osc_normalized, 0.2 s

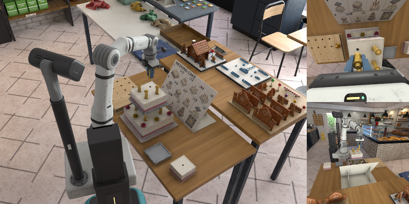R 374 -327 335, 0 -1 -100, -95 -32 0, 23. Base. Camera -964 11 1330, 73 -19 -66, -25 -97 1

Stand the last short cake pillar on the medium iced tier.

[-0.003, 0.000, -0.008, 0.000, 0.000, 0.000, 1.00, 0.000, 0.000, 0.000]
